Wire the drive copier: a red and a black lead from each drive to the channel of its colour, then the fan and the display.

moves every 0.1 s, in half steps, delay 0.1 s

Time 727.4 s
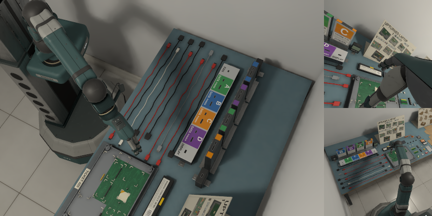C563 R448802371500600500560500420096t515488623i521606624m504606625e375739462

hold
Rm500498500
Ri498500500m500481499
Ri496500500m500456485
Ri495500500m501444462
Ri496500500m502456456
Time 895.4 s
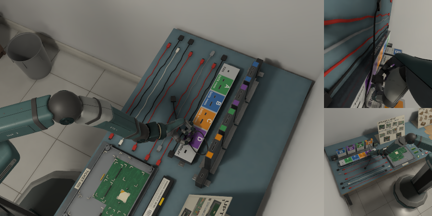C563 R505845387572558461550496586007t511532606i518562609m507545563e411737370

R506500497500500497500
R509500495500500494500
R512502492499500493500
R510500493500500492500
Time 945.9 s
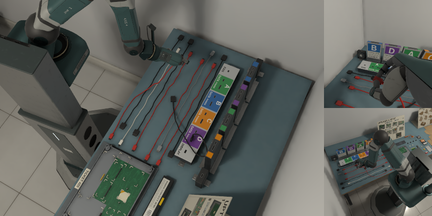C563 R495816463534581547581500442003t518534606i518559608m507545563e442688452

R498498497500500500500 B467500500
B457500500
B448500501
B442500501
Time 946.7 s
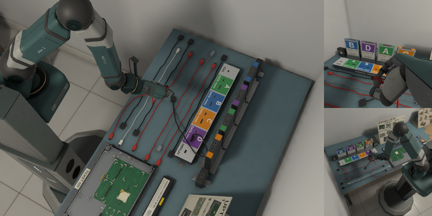C563 R477816421534581547581500442003t518534606i518559608m507545563e424688410

B436500500
B441500500
B448500500
B456500501
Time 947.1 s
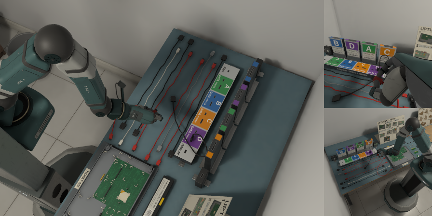C563 R467816397534581547581500442003t518534606i518559608m507545563e415688387

B465500501
B476500500
B488500500
hold
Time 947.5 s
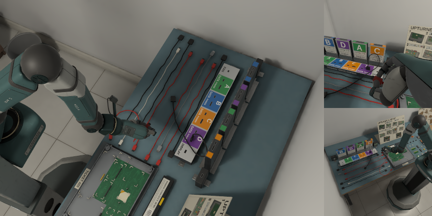C563 R463816387534581548582500442003t518534606i518559608m507545563e410688377

hold
hold
hold
hold
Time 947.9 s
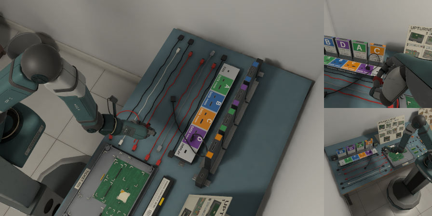C563 R463816388534581547582500442003t518534606i518559608m507545563e410688377

hold
hold
hold
hold
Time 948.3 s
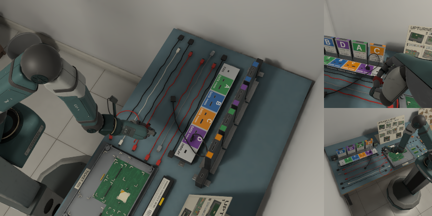C563 R463816388534581547582500442003t518534606i518559608m507545563e410688377

R542504507500498500500
R587506514
R607506516498496501500t501506498
R605500517t501507497i501494497
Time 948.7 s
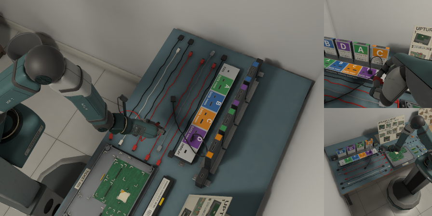C563 R478817390533582548583500444003t518534606i518559608m507545563e413691378

R602494516498496501500t500508496i501493496
R603492518t501509496i502491496
R604490520500498500500t501510495i502490495
R603488521500496500500t501511494
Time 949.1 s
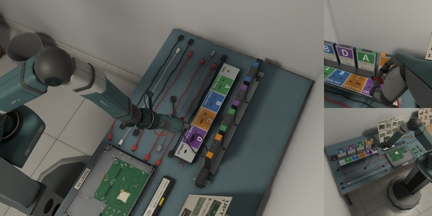C563 R500816394531582548584500445002t518534606i519559608m507545563e417697379

R601486522497496499500
R600486524497496499500t501512494i502489494
R601488526500496500500
R601490529500496500500
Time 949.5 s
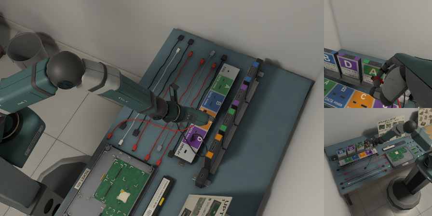C563 R521814400529583548586500448002t518534606i519559608m507545563e422706382

R600490532499496498500
R597492534499496498500
R584504532499496498500
R566516527498496501500
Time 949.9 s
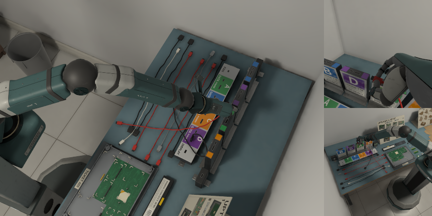C563 R541813407527583548587500451002t518535606i519559608m507545563e428721384

R538528516
R512536504
R500526500501500497500t502510495i501490494
Rt501506497i500493496
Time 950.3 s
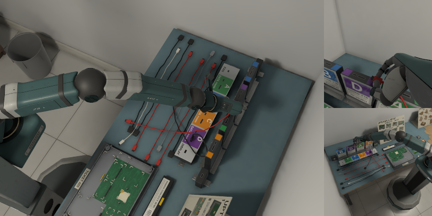C563 R546819409526584548588500452002t517535606i519559608m507545563e430732385

Rt501505498i500494497
hold
hold
Ri501495497
hold
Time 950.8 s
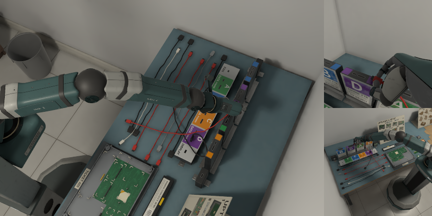C563 R546819409526584548588500452002t518534606i518559608m507545563e430732385

hold
R499506498498498501500t501504498i501496498
R499510498m500500501
R499508498507504496500t501503499i501497499m500500502
R499504498515512490500m500500503
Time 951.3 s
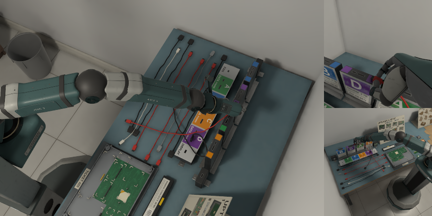C563 R546820409527583549587500451002t518534606i518559608m507545563e430732385

R498504497517514489500t500502499i500498499m500499503
R498508497515512490500m500499503
R498510497
R498512497503502498500
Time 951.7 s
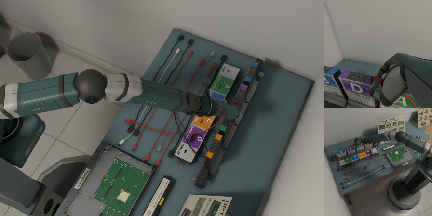C563 R546821409536576554583500445002t519534606i518559608m507544567e430732385

R498510497
R498510497
R498510497t499503499i500497499
R499508498
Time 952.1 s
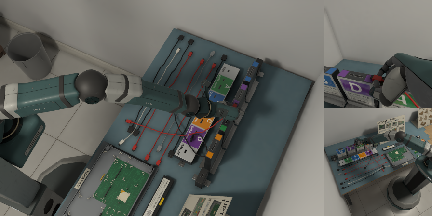C563 R546822408537575554583499444002t518534606i518559608m507544567e431733385

hold
Rm500501499
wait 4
R498504501t500505498i501494498
Rt500509496i501491496
R500502500t500510495i502490495m500500498
hold
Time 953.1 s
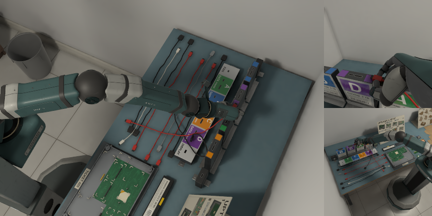C563 R546822408537575554583499444002t518534606i518558608m507545566e430732385

R500502500500500500500m500500497
hold
Rt501510496
R498498501
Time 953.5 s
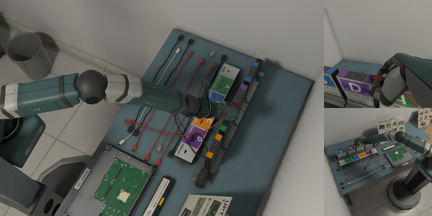C563 R546822408537575554583499444002t518534606i518558608m507545563e430732385

R497484502
R495468503t500509496i501492495
R487454506493494500500t500506498i501495497
R481452507486488500500t500504498i501495498
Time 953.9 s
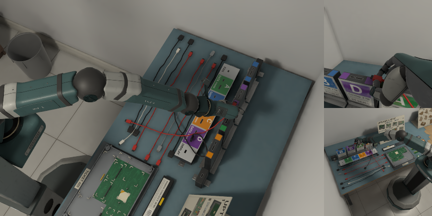C563 R544816408536576554584498446002t518535606i518558608m507545563e429726385

R477464505480482498500
R477478505475480497500i501495498
R481486503472476496500
R479490501470476498500
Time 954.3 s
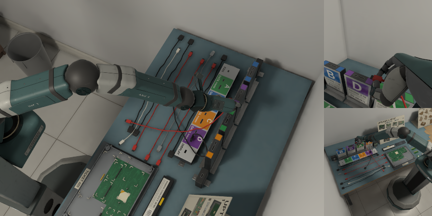C563 R540811409531584544591488459002t517534606i518558608m507545563e427718385

R478492499471476499500
R480490498471478499500
R480492498472478496500
R482490497472476496500
